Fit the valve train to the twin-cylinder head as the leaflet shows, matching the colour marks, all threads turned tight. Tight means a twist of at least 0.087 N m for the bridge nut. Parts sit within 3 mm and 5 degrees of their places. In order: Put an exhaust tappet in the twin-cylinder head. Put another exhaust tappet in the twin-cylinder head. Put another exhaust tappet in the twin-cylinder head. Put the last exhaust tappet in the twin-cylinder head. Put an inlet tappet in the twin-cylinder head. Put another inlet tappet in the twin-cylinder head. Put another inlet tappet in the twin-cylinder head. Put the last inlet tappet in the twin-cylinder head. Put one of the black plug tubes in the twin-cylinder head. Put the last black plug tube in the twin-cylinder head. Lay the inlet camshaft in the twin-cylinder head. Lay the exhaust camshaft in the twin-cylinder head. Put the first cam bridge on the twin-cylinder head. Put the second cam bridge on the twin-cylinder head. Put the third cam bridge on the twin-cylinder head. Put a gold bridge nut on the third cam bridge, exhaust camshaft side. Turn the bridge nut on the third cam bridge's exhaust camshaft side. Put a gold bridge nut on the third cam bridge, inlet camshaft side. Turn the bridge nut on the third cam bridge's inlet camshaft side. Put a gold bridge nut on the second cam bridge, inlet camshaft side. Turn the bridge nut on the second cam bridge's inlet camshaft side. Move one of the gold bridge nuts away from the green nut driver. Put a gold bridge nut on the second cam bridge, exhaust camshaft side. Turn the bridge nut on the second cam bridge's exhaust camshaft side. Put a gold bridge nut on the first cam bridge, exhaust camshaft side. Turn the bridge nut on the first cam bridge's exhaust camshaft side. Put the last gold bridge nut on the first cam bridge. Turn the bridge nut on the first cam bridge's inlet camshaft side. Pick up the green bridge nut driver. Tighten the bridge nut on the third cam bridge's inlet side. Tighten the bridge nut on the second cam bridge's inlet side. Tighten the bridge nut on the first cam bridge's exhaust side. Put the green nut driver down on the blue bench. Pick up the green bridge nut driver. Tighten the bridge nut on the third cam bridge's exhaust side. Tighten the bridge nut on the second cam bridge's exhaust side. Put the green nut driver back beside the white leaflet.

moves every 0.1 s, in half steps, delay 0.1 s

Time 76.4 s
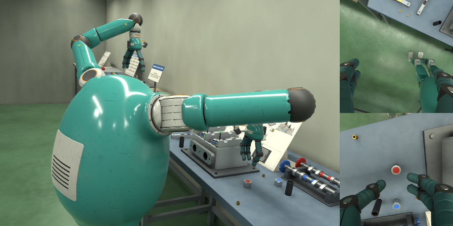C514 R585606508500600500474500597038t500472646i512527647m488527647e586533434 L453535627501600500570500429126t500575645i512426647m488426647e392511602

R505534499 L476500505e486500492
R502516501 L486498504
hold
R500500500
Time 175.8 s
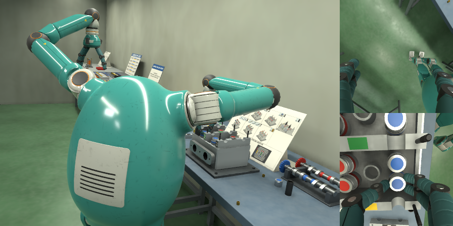C514 R547601580499600500410499457024t500479646i512521647m488520647e598545524 L403535611500600500594500465126t500575645i512426647m488426647e361511560

R502452499t500501500i500500499m500500499
R513432487500504500500t500495500i500505500m500505500e506460481
R528422471500510500500t500494500i500504500e516454463
R551438451500516500500t500494500e530464438
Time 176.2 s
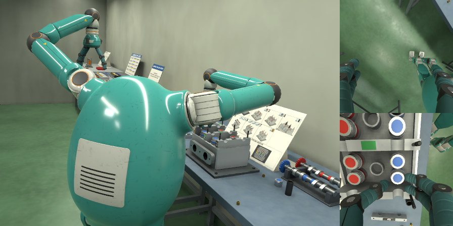C514 R548591579499600500410499457028t500478646i512523646m488523647e599540523 L403535611500600500594500465126t500575645i512426647m488426647e361511560

R568468436500522500500e540480417
R578488430500526500500e540488402
R580498429500526500500e532488395
R577508428498528501500
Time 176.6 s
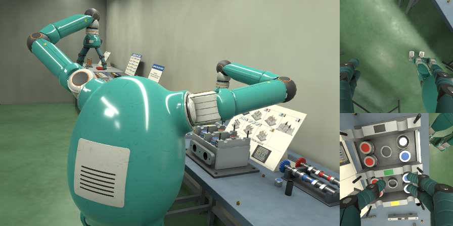C514 R562582566500600501404500472038t500472646i512527647m488526647e606534505 L403535611500600500594500465126t500575645i512426647m488426647e361512560

R575514429498528501500
R575520429499528498500
R576524431499528498500
R576528431500528500500 L500500500
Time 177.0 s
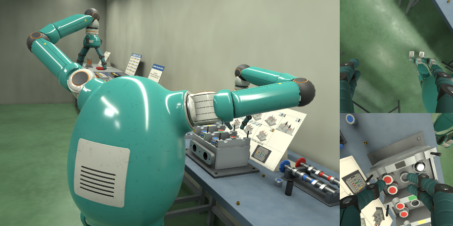C514 R580585551500600500400500493038t500472646i512527647m488526647e610532482 L403535611500600500594500465126t500575645i512426647m488426647e361511560

R575530432500528500500
R573534433500528500500
R571540434500528500500
R571544434499528498500
